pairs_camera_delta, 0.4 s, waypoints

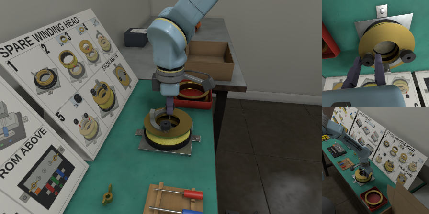R 24 4 558, 2 83 56, -8 56 -83, 31. Camera 1171, -1 -83 -56

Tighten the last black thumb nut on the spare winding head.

position x=+12 y=-3 z=+4 rotation rx=-0.9 ry=-42.8 rz=-28.2 grip=-1
